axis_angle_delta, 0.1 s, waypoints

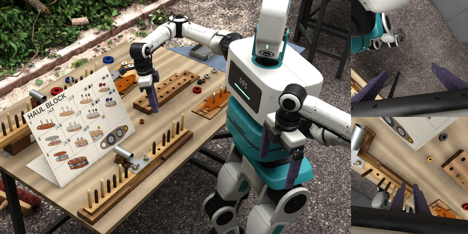R 329 -318 139, -21 14 -97, -47 -88 -3, 22. L 204 312 322, 0 0 -100, 0 100 0, 128. Base. Camera 943 1140 1319, -34 -71 -61, -91 40 5

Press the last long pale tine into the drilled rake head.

right position: -4.7 -11.4 0.3; rotation: 0.29 0.67 -0.68 8.1
left position: 0.0 0.0 0.0; rotation: 0.96 -0.28 -0.05 0.1
base: -0.1 0.0 0.0
